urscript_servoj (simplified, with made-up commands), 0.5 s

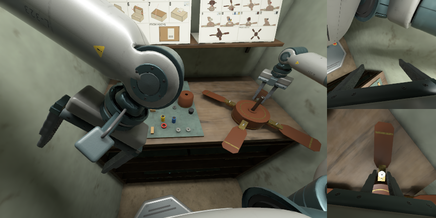R joints 80 76 -78 75 -93 91 59, 547 -687 72, 0 0 -100, -86 -50 0, 38. L joints 130 4 -96 136 -40 102 -79, 276 147 290, 2 71 -70, 30 67 68, 128. Torso joints 711. Base. Camera 133 -19 556, 67 -13 -73, -19 -98 0
right: servoj([1.3888, 1.3182, -1.3595, 1.3114, -1.6302, 1.5885, 1.0326])
right: rq_move(180)
left: servoj([2.2661, 0.0767, -1.6707, 2.3669, -0.6942, 1.7784, -1.3831])
left: rq_move(0)
set_torso([0.711])
set_base([0.000, 0.000, 0.0000])

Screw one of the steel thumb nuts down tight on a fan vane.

right: servoj([1.4092, 1.3184, -1.3883, 1.3053, -1.6190, 1.5812, -0.2638])
set_base([0.000, 0.000, 0.0003])
